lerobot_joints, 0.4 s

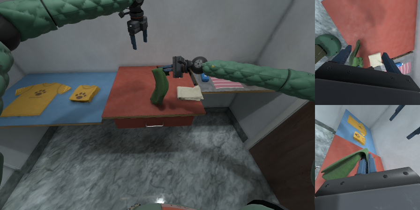R joints 80 54 -87 113 -62 16 -93, 792 -66 450, 36 89 -27, 61 -1 80, 5. L joints 104 27 -92 84 96 -91 -68, 892 54 559, 12 -1 -99, 81 -57 11, 90. Torso joints 766. Base. Head -3 45. Camera 147 -6 809, 70 -4 -72, -5 -100 0
{"right_j1.pos": 80.2, "right_j2.pos": 53.9, "right_j3.pos": -87.3, "right_j4.pos": 112.6, "right_j5.pos": -62.4, "right_j6.pos": 15.5, "right_j7.pos": -92.6, "right_grip.pos": 4, "left_j1.pos": 103.9, "left_j2.pos": 27.2, "left_j3.pos": -91.7, "left_j4.pos": 84.1, "left_j5.pos": 96.0, "left_j6.pos": -91.1, "left_j7.pos": -68.1, "left_grip.pos": 82, "t1.pos": 765.7, "forward.pos": 0.0, "left.pos": 0.0, "turn_left.pos": 0.0, "pan.pos": -3.1, "tilt.pos": 45.1}

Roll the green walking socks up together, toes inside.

{"right_j1.pos": 78.3, "right_j2.pos": 53.7, "right_j3.pos": -86.4, "right_j4.pos": 112.2, "right_j5.pos": -39.2, "right_j6.pos": 14.9, "right_j7.pos": -63.7, "right_grip.pos": 0, "left_j1.pos": 103.0, "left_j2.pos": 29.1, "left_j3.pos": -92.4, "left_j4.pos": 86.7, "left_j5.pos": 90.4, "left_j6.pos": -85.8, "left_j7.pos": -65.4, "left_grip.pos": 82, "t1.pos": 765.8, "forward.pos": -0.1, "left.pos": 0.1, "turn_left.pos": 0.0, "pan.pos": -3.1, "tilt.pos": 45.0}
